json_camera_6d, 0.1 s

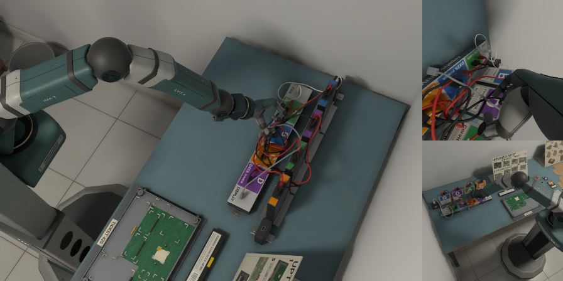R 207 -40 1451, 60 69 39, 59 -72 37, 22, tips 16 21 107, 17 72 108, 6 44 74. Base. Camera 1431, -7 -44 -89
{"arm": {"position": [0.207, -0.040, 1.451], "rotation": [-0.538, -0.007, 0.843, 0.587, -0.720, 0.369], "gripper": 0.022, "thumb": [0.016, 0.021, 0.107], "index": [0.017, 0.072, 0.108], "middle": [0.006, 0.044, 0.074]}, "base": [0.000, 0.000, 0.000]}

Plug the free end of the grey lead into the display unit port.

{"arm": {"position": [0.207, -0.040, 1.452], "rotation": [-0.538, -0.007, 0.843, 0.587, -0.720, 0.369], "gripper": 0.015, "thumb": [0.017, 0.026, 0.107], "index": [0.018, 0.067, 0.108], "middle": [0.006, 0.043, 0.074]}, "base": [0.000, 0.000, 0.000]}
